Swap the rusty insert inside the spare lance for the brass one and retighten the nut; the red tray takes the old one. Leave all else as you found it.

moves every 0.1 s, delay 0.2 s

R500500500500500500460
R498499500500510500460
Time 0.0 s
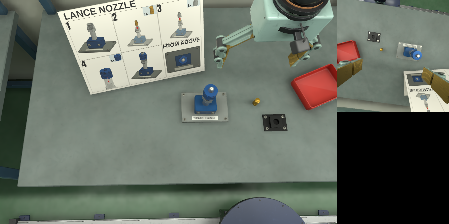C573 R554659332500600500400500497176e586487259

R495499499500525500460
R492498498500536500460
R489498497500539500460
R486497496500539500460
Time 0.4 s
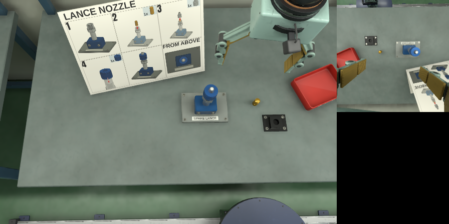C573 R552658332500600500402500520153e586487259

R483497495500539500468
R482497495500539500500
R481498495500539501500
R480498495500539501500
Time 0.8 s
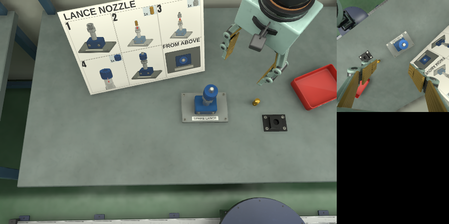C573 R546657330501600500429500571100e583487258

R480499495500538501500
R480500495500538501500
R483502496500539501500
R486504496500539501500
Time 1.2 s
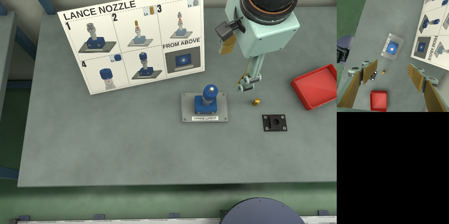C573 R538657328501600500479500598100e580487256

R489506497500539501500
R493507498500539501500
R496507499500539501500
R498505499500529501500
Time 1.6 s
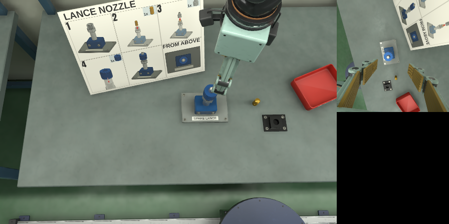C573 R532658327501600500535499594100e576489257

R500502500500513501500
hold
hold
R499502499500499500460
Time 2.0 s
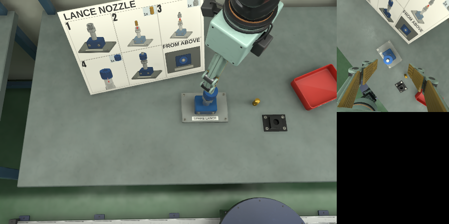C573 R532660326500600500565500576100e575489258

R496511496500500500460
R493524493500501500460
R491537491500501500462
R492544491
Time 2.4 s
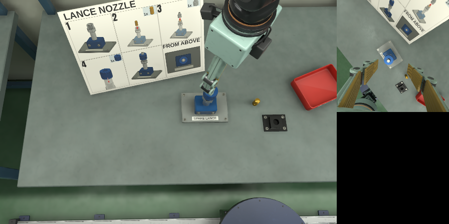C573 R531663325500600500564500576089e574490258

R495541494
R498532498500501500500
R500520499
R500513500
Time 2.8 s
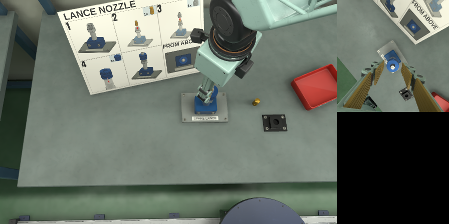C573 R528680323501600500565500576058e566497267

hold
R500502500
hold
R500500500500500501472
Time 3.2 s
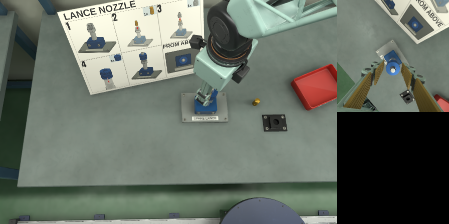C573 R528685323501600500566500575058e563500270

hold
R500500500500500500500
hold
R500500500
